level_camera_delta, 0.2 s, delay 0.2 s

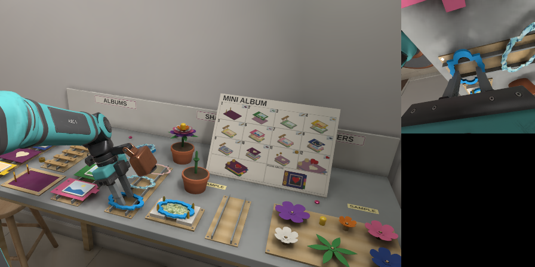R -200 564 787, 39 91 -13, 32 0 95, 36. Camera 595, 2 40 92, 100 -5 0

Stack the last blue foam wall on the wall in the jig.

R506478499500500500503
